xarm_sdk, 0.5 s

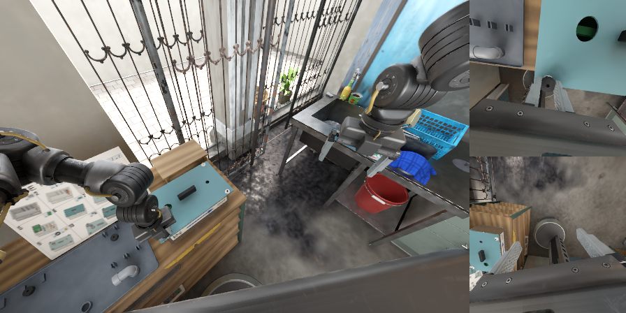R 358 -351 431, 0 0 -100, -58 -81 0, 110. L 343 205 159, 0 -1 -100, 45 -89 0, 25. Base. Camera 128 -12 769, 66 -10 -74, -15 -99 0
right.set_servo_cartesian([357.6, -350.7, 430.9, 180.0, 0.2, -35.6])
right.set_gripper_position(850)
left.set_servo_cartesian([343.4, 205.4, 159.2, 179.8, 0.2, 27.1])
left.set_gripper_position(193)
base.move(0.0, 0.0, 0.0)

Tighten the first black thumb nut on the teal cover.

right.set_servo_cartesian([357.8, -350.4, 430.9, 179.9, 0.2, -35.7])
left.set_servo_cartesian([344.4, 205.1, 159.1, 179.9, -0.3, -38.3])
left.set_gripper_position(0)
base.move(0.0, 0.1, 0.0)
